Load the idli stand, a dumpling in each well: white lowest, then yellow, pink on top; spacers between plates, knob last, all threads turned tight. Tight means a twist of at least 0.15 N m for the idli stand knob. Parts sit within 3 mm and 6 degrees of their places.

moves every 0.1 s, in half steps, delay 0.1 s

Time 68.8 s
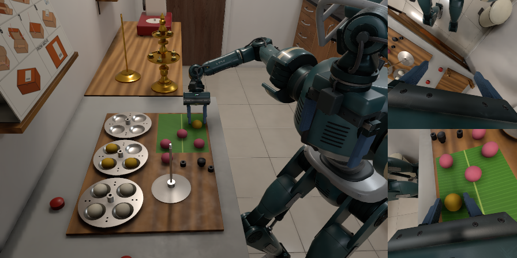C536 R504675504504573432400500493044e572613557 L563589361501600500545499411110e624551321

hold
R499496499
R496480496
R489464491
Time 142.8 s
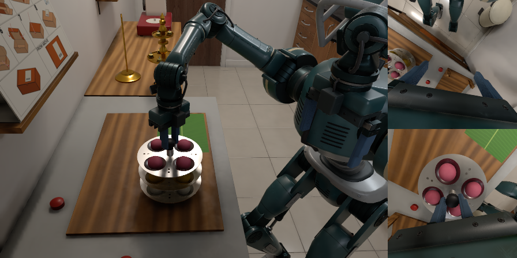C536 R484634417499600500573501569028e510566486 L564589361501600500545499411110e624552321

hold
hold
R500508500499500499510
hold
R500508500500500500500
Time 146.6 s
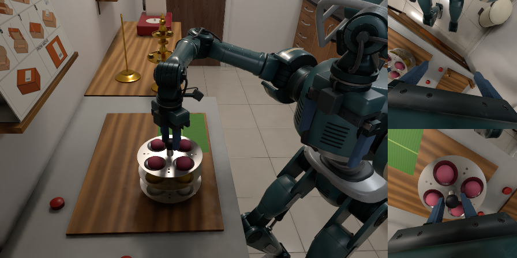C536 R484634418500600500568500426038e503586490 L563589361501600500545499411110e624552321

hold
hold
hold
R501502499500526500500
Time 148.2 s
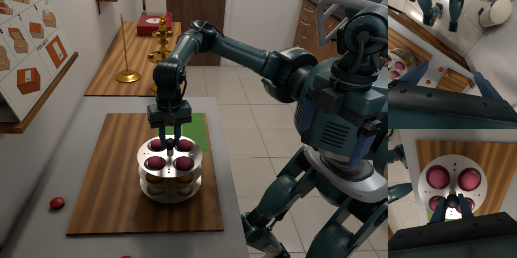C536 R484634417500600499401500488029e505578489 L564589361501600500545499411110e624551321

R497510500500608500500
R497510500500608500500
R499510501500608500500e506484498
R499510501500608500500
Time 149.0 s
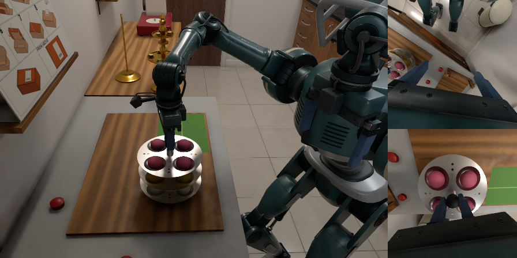C536 R483634417499600499494501600029e507571488 L564589361501600500545499411110e624551321

R501510501500608500500e509482495
R501510501500608500500e509482495
R501510501500608500500e510482494
R501508501500584500500e507486493
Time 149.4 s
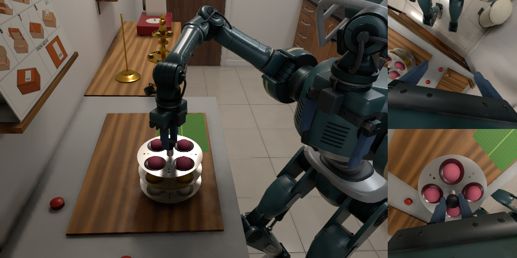C536 R484634418499600500569501572029e510567487 L564589361501600500545499411110e624551321

R500508500500542500500
hold
hold
R500508500500500500510
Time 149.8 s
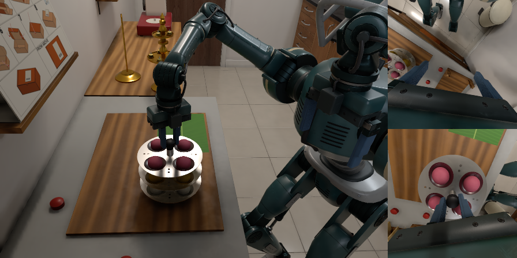C536 R484634418499600500587501550029e510566487 L564589361501600500545499411110e624551321

hold
hold
hold
R500500500500492500500
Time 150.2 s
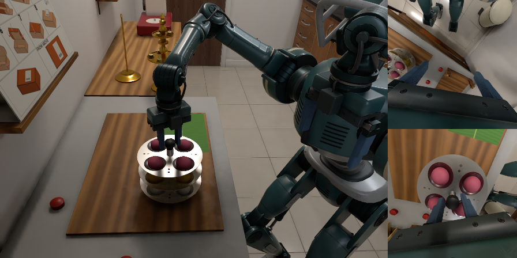C536 R484635418500600500587500550039e510566487 L563589361501600500545499411110e624551321

R499496499500450500500
R499492499500408500500
R500496500500390500500
R500500500500388500500
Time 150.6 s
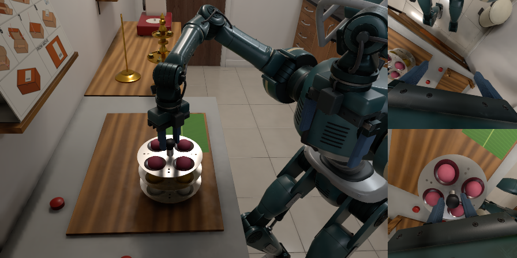C536 R484634417499600500555501584039e508569488 L563589361501600500545499411110e624551321

R501500499500386500500e493516504
R500500497500386500500
R499500499500386500500
R500500500500386500500
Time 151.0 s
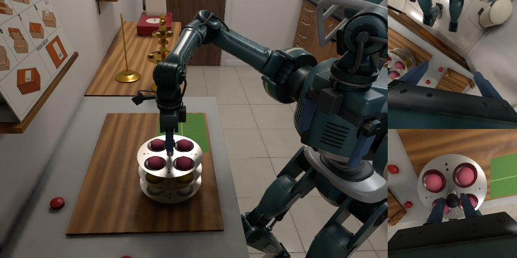C536 R484634417499600499472500596039e506574489 L564589361501600500545499411110e624551321

R501500499500386500500e494514505
R501502499500386500500
R500500500500386500500
R500502500500386500500
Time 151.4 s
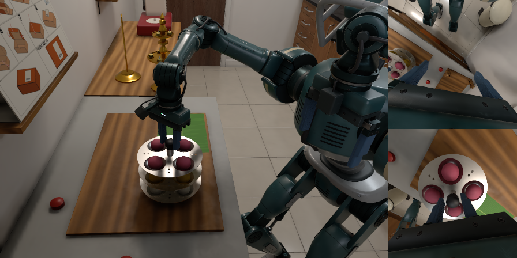C536 R484634417500600499408500540039e505578490 L564589361501600500545499411110e624551321

R500500500500384500500e497512503
R503500500500386500500
R503498500500386500500
R501502501500386500500
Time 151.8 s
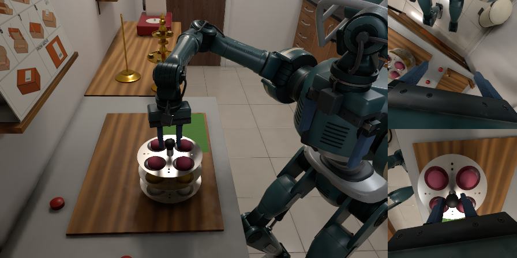C536 R484634417500600499411499455039e504581490 L564589361501600500545499411110e624552321

R500502500500386500500e496510498
R500500500501386499500
R500500500500384500500
R500500500500386500500
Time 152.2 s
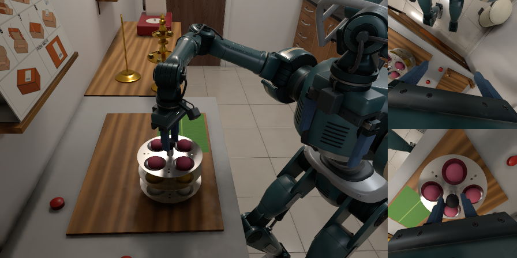C536 R484634417500600500477500403039e503584490 L564589361501600500545499411110e624551321

R500500503500386500500e499508501
R500500503500386500500
R501500501500386500500
R500500500500394500500
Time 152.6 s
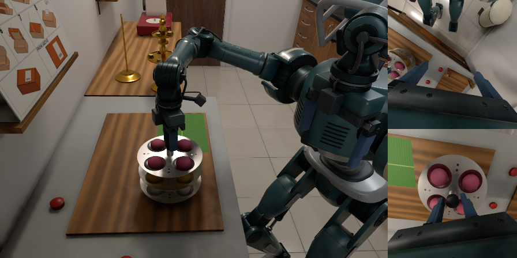C536 R484634418500600500560500420039e502586490 L564589361501600500545499411110e624552321

R499500501500434500500
R500500500500478500500
hold
hold
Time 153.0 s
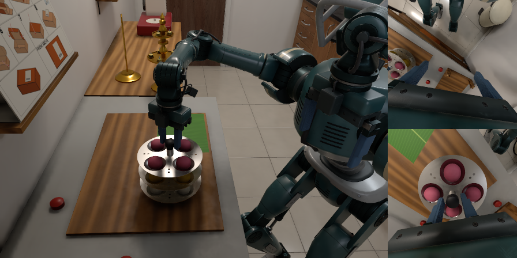C536 R484634418500600500586500450039e502587490 L563589361501600500545499411110e624552321

R500500500500500500461
hold
hold
hold
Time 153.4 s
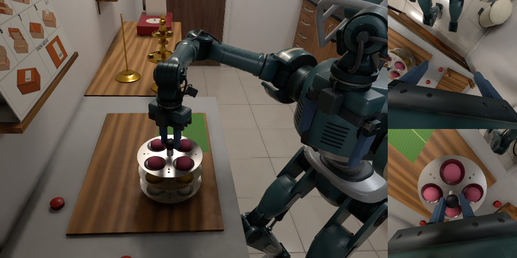C536 R484634418500600500586500450029e502587491 L563589361501600500545499411110e624552321

R500500500500508500500
R501502499500546500500e501490499
R501504499500586500500
R500506497500602500500
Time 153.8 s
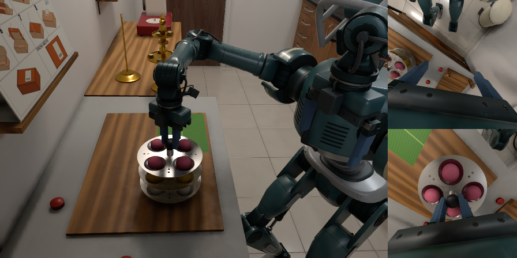C536 R484634418500600500572500430029e502586490 L564589361501600500545499411110e624551321

R500508497500606500500e503490497
R500508497500606500500e503488497
R500510497500608500500e503488497
R500510497500608500500e501492499
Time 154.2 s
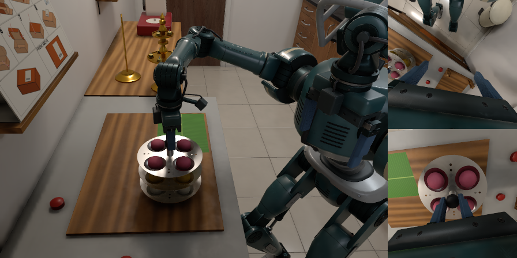C536 R484634417500600500499500400029e503583490 L564589361501600500545499411110e624551321

R500510497500608500500e501494499
R500510497500606500500e503492497
R499510499500608500500e503490497
R499510499500608500500
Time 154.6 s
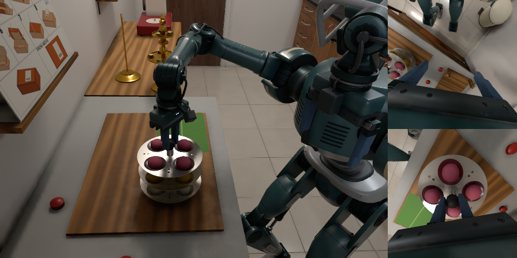C536 R484634417500600499426500432029e504581490 L564589361501600500545499411110e624551321

R499510499500608500500
R499510499500608500500
R499510499500608500500
R499510499500608500500e506484495
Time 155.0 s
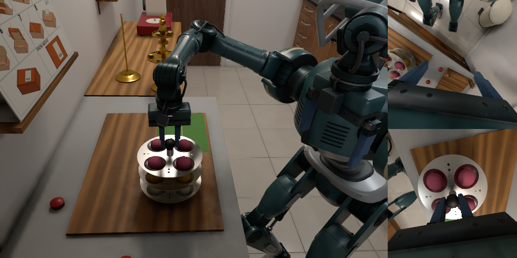C536 R484634417500600499400500508029e504579489 L564589361501600500545499411110e624551321

R499510499500608500500e507482496
R500510500500608500500e504486496
R500510500500606500500e504486496
R500510500500608500500
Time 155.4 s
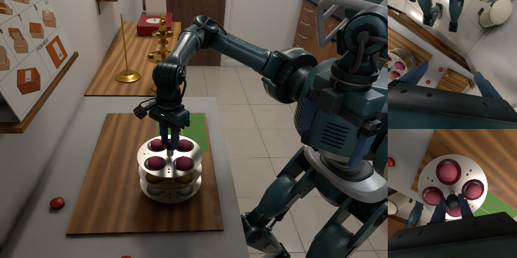C536 R484634417500600499438500578029e506574489 L564589361501600500545499411110e624551321

R500510500500608500500
R500510500500608500500
R500510500500608500500
R501510501500608500500e510478494
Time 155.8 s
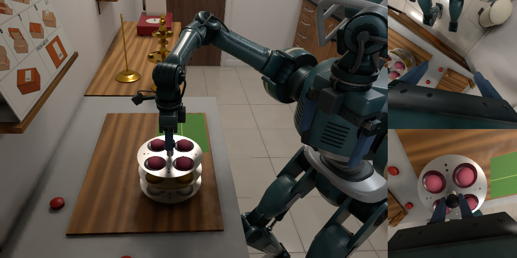C536 R484634417499600500515501599029e507571488 L564589361501600500545499411110e624551321

R501510501500600500500
R500508500500562500500
hold
hold
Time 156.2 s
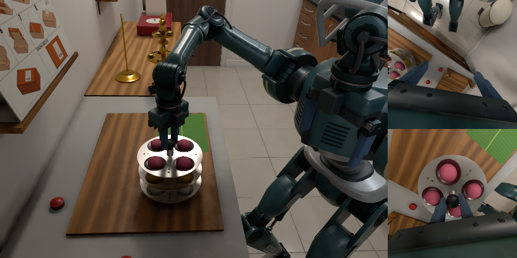C536 R484634418500600500567501574029e509568487 L564589361501600500545499411110e624551321

R500508500500500500500
hold
hold
R500508500500498500510
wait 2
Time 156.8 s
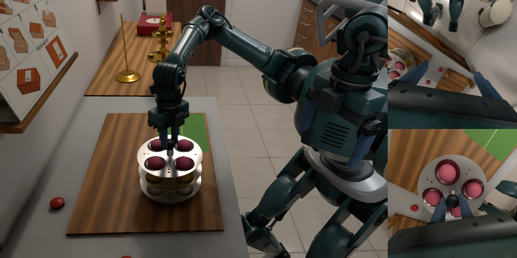C536 R484635418500600500567500574036e509569487 L564589361501600500545499411110e624551321

R500500500500500500500
R501500499500492500500
R500496497500452500500
R501494499500410500500
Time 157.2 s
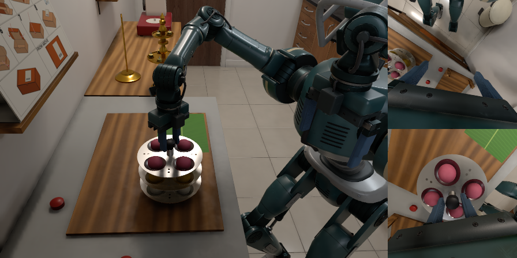C536 R484635417500600500562500579039e508569487 L564589361501600500545499411110e624551321

R500496500500392500500
R500498500500388500500
R500500500500388500500e493514504
R500502500500388500500
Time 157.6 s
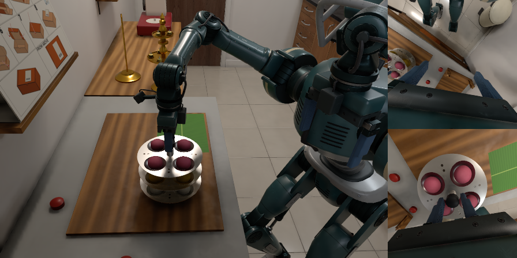C536 R484634417500600500485500599039e506573489 L563589361501600500545499411110e624551321

R500500497500388500500
R500500497500388500500
R500500500500388500500
R501502501500388500500e497512503
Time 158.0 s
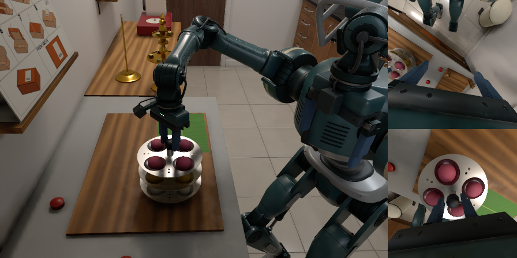C536 R484634417499600499415500553039e505578489 L563589361501600500545499411110e624551321

R500500500500388500500
R501500499500388500500
R501500499500388500500
R501500501501388499500e496512501
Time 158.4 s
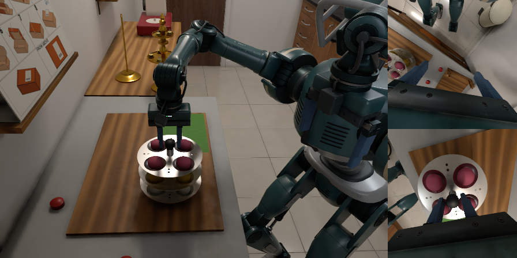C536 R484635417500600499404499471039e504581490 L563589361501600500545499411110e624552321

R501500501501388499500
R500500500500388500500
R500502500500386500500e497510500
R501500501501388499500
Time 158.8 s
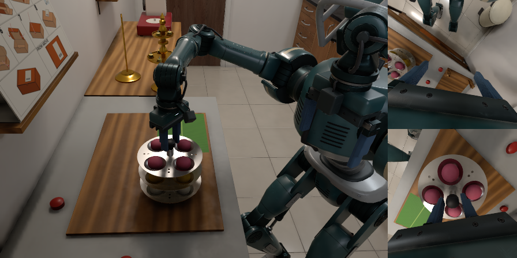C536 R484635417500600500459500409039e503583490 L563589361501600500545499411110e624551321

R501500501501388499500
R500500500499388499500
R499500501499388499500e499506501
R500500503500396500500
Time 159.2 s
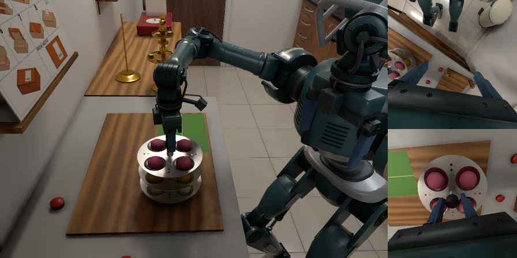C536 R484634417500600500543500410039e502586490 L563589361501600500545499411110e624551321

R500500500500436500500
hold
hold
R500500500501500501500
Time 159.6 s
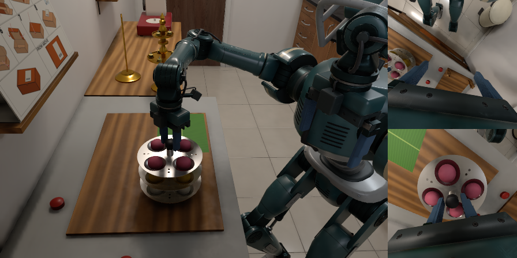C536 R484635418500600500574500433039e502587490 L563589361501600500545499411110e624551321

hold
R500500500500500500461
hold
hold
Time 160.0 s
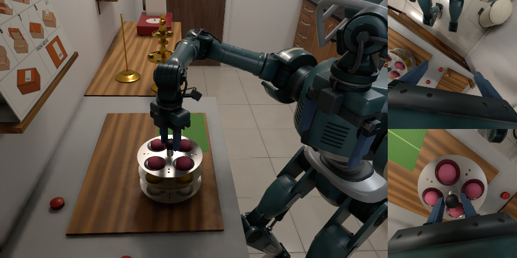C536 R484635418500600500574500433033e502586490 L563589361501600500545499411110e624551321

hold
R501500499500508500500
R501502499500548500500
R501506499500590500500
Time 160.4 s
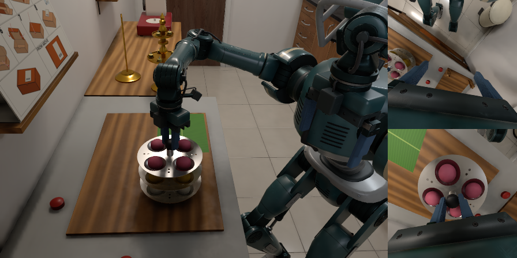C536 R484635418500600500569500427029e502586490 L563589361501600500545499411110e624551321

R501508499500608500500e503490500
R501510499500612500500e504488504
R500510497500612500500e503492503
R500510497500612500500e501494499
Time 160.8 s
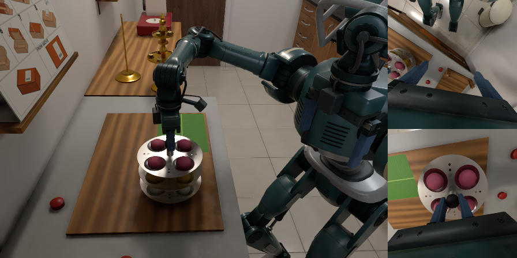C536 R484635417500600500495500400029e503584490 L564589361501600500545499411110e624551321

R499510499500612500500e503494503
R499510499500612500500e503492503
R499510499500612500500e504490502
R500510500499612501500e504490502
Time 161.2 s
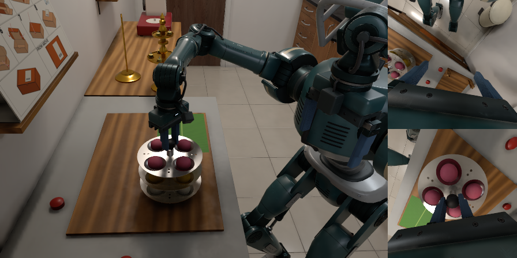C536 R484635417500600499421500438029e504581490 L564589361501600500545499411110e624551321

R500510500499612501500e504488502
R500510500500612500500
R500510500500612500500
R500510500500612500500
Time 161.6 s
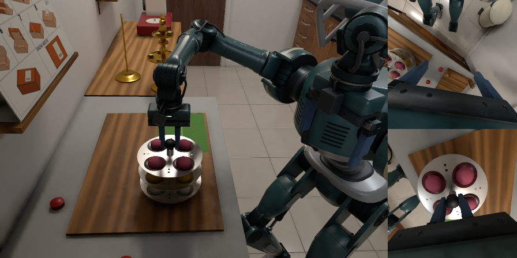C536 R484635417500600499402500519029e505578490 L564589361501600500545499411110e624551321

R500510500500612500500e506484498
R500510500500612500500
R500510500500612500500
R501510501500608500500
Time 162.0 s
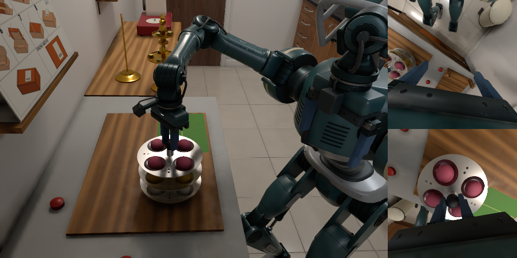C536 R484635417499600499450500587029e506575489 L564589361501600500545499411110e624551321

R501510501500596500500
R501510501500582500500e506486495
R501510501500566500500e506486495
R500510500501552499500e503492495
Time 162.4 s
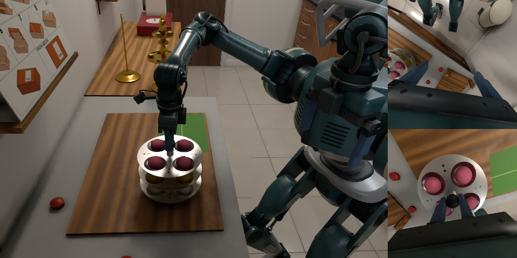C536 R484635417498600500516501599029e507572488 L564589361501600500545499411110e624551321

R500510500500538497500
R501510501499528499500
R501510501500524500500
R500510500501524499500
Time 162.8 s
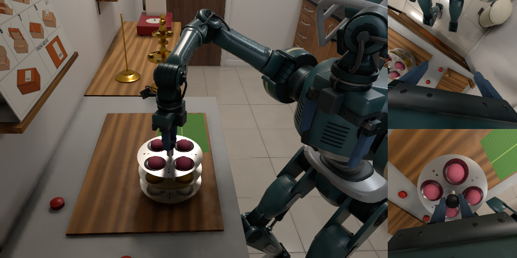C536 R484635417498600499541501591029e508571488 L564589361501600500545499411110e624551321

R500510500501524499500
R500510500501526499500
R500510500500526500500
R500510500500524500500
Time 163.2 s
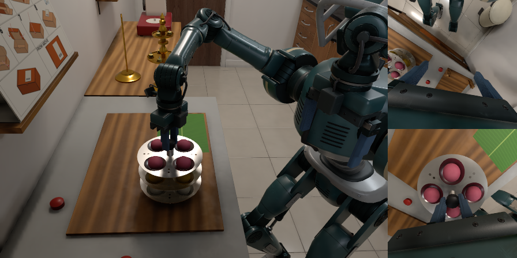C536 R484635417499600500557501582029e508570488 L564589361501600500545499411110e624551321

R500508500500524500500
R500508503500526497500
R500508503500526497500
R500508503500526500500
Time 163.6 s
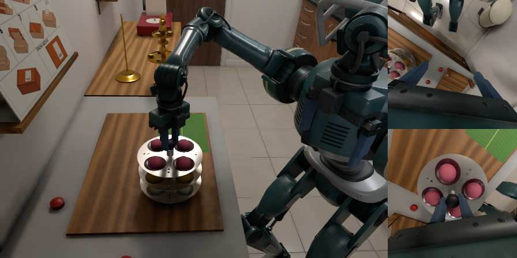C536 R484635417499600500570501572029e508569488 L564589361501600500545499411110e624551321

R499508501501524501500
R500508500501522499500
R500508500501516499500
hold
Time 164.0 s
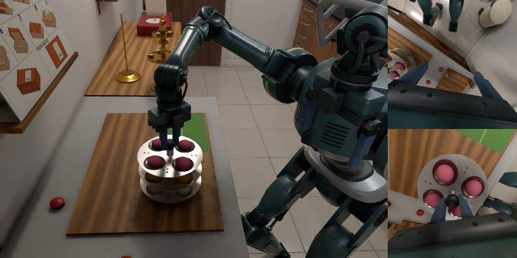C536 R484635417499600500580501560029e509569487 L564589361501600500545499411110e624551321

hold
R499508501500502500517
hold
hold
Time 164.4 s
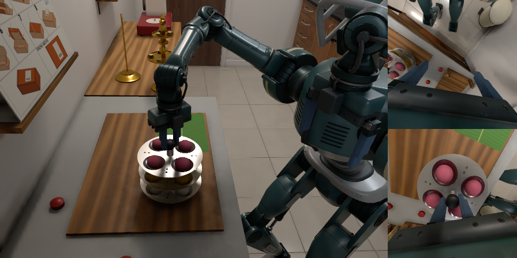C536 R484636417499600500581501559038e509569487 L564589361501600500545499411110e624551321

hold
R500496500
R500484500
R500466500
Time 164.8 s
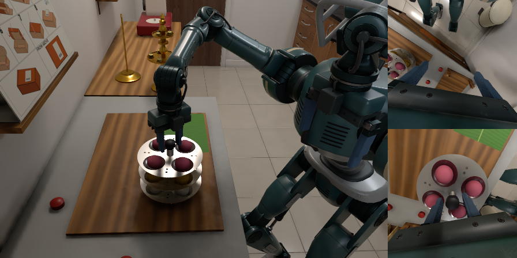C536 R484636417499600500581501558046e509568487 L563589361501600500545499411110e624551321

R500442500e514474501
R500422500
R500414500
R501418499
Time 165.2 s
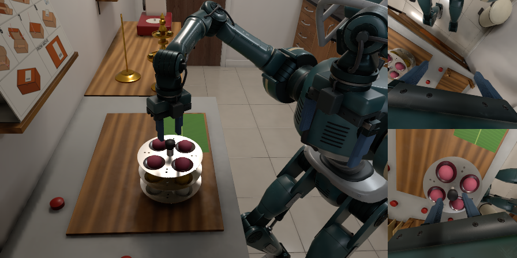C536 R484622418499600500581501558046e512563487 L564589361501600500545499411110e624551321

R501436499
R500456500
R499478501
hold
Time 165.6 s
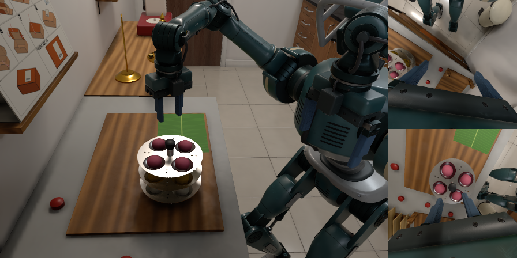C536 R484609418499600500581501558046e514559486 L564589361501600500545499411110e624551321

hold
hold
hold
hold
